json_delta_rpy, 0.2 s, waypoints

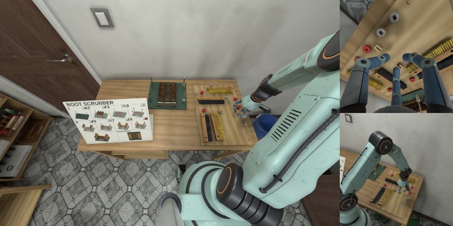R 381 -231 111, 3 2 -100, -31 95 1, 34, tips 0 -25 147, 22 12 147, -21 12 147. Base. Head 0 62. Camera 34 210 741, 47 0 -88, 0 -100 0

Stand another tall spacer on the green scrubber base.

{"arm": {"position": {"x": -30.0, "y": -40.0, "z": -10.0}, "rotation": {"roll": -0.5, "pitch": 0.5, "yaw": 7.5}, "thumb": {"thumb_x": 0.0, "thumb_y": 0.8, "thumb_z": 0.0}, "index": {"index_x": -0.2, "index_y": 0.8, "index_z": 0.0}, "middle": {"middle_x": 0.1, "middle_y": -0.2, "middle_z": 0.0}}, "base": {"forward": -0.1, "left": -0.2, "turn_left": 0.0}, "head": {"pan": -0.2, "tilt": -0.3}}
